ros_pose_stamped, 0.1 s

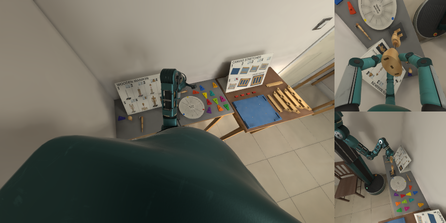R 498 146 1125, 13 10 -99, -91 41 -7, 40, tips 0 -26 152, 26 15 152, -25 14 151. Base. Head 23 64. Camera 88 25 1704, 41 18 -90, 39 -92 0
pose: {position: {x: 0.4982, y: 0.1457, z: 1.1252}, orientation: {x: -0.541, y: 0.837, z: 0.009, w: 0.082}}
gripper: {position: 0.0402}
thumb: {thumb_x: 0.0000, thumb_y: -0.0263, thumb_z: 0.1518}
index: {index_x: 0.0265, index_y: 0.0153, index_z: 0.1522}
middle: {middle_x: -0.0245, middle_y: 0.0141, middle_z: 0.1514}
base: {forward: 0.0000, left: 0.0000, turn_left: 0.000}
head: {pan: 0.404, tilt: 1.109}

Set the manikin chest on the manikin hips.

pose: {position: {x: 0.4984, y: 0.1459, z: 1.1198}, orientation: {x: -0.541, y: 0.837, z: 0.008, w: 0.082}}
gripper: {position: 0.0252}
thumb: {thumb_x: 0.0010, thumb_y: -0.0153, thumb_z: 0.1478}
index: {index_x: 0.0066, index_y: 0.0033, index_z: 0.1424}
middle: {middle_x: -0.0065, middle_y: 0.0102, middle_z: 0.1454}
base: {forward: -0.0001, left: 0.0000, turn_left: -0.001}
